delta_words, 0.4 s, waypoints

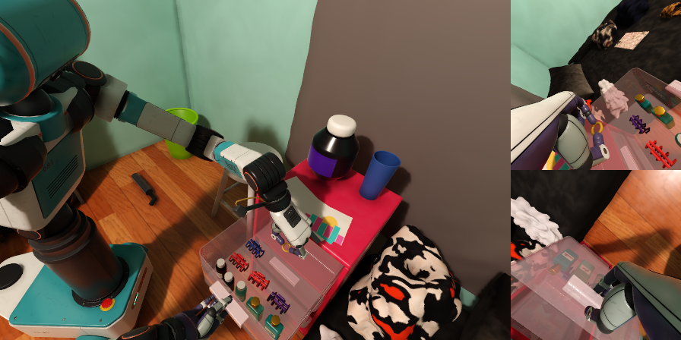R -35 659 228, 72 -1 70, 1 100 0, 9, tips 15 33 122, 21 60 122, 3 54 123, -13 57 120, -28 62 108. L 109 560 330, 2 99 11, -74 -6 67, 1, tips 18 -32 104, 19 -63 105, 7 -33 73, -8 -30 66, -17 -30 59. Camera 904, 3 67 74, 100 -5 0

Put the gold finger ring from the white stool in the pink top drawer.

R away 2 tipleft 1 close 9t501519493i500491498m501494497r500497499l501495499 L right 11 down 66 near 7 tipaway 6 tipright 1 close 1t500497498i501504498m500500502r500500500l501499502
